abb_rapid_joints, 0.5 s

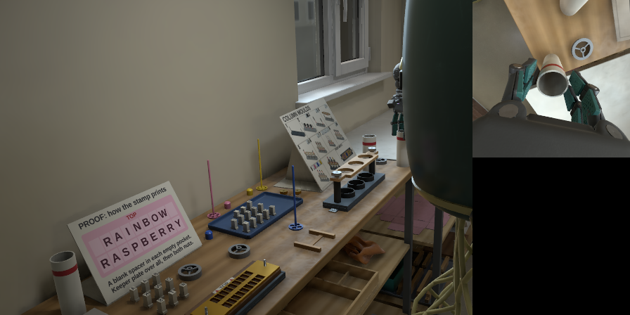R joints 6 117 109 91 135 34 100, 259 -978 133, 0 -1 -100, 62 -79 1, 62. Torso joints 801. Camera 140 784 558, 42 -87 -27, -91 -41 -8
MoveAbsJ [6.3,116.7,109.0,91.1,134.5,33.8,100.1], vmax, fine, tool0;
g_MoveTo 62.2;
Set_torso [800.7];

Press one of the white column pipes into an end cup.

MoveAbsJ [6.3,116.8,109.2,90.8,134.5,34.3,100.2], vmax, fine, tool0;
g_MoveTo 37.2;
